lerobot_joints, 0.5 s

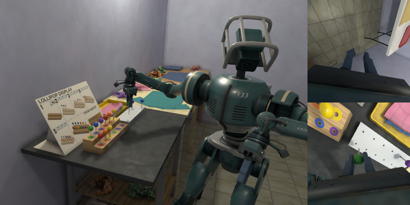R joints -55 50 84 103 -108 115 -9, 127 -632 136, -1 0 -100, -36 -93 0, 25. L joints 95 65 -89 141 61 -83 -12, 410 217 182, 57 0 -82, 82 1 57, 28. Torso joints 354. Base. Camera 1122 424 659, -72 -62 -33, -67 74 7
{"right_j1.pos": -55.5, "right_j2.pos": 50.2, "right_j3.pos": 84.2, "right_j4.pos": 102.7, "right_j5.pos": -107.8, "right_j6.pos": 115.3, "right_j7.pos": -9.1, "right_grip.pos": 23, "left_j1.pos": 95.0, "left_j2.pos": 65.4, "left_j3.pos": -89.4, "left_j4.pos": 140.9, "left_j5.pos": 61.4, "left_j6.pos": -83.1, "left_j7.pos": -12.3, "left_grip.pos": 26, "t1.pos": 353.6, "forward.pos": 0.0, "left.pos": 0.0, "turn_left.pos": 0.0}

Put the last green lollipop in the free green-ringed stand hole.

{"right_j1.pos": -50.8, "right_j2.pos": 60.2, "right_j3.pos": 73.5, "right_j4.pos": 105.5, "right_j5.pos": -103.4, "right_j6.pos": 112.5, "right_j7.pos": 6.7, "right_grip.pos": 19, "left_j1.pos": 95.1, "left_j2.pos": 65.4, "left_j3.pos": -89.3, "left_j4.pos": 140.9, "left_j5.pos": 61.5, "left_j6.pos": -83.1, "left_j7.pos": -12.4, "left_grip.pos": 26, "t1.pos": 353.0, "forward.pos": 0.0, "left.pos": 0.0, "turn_left.pos": 0.0}
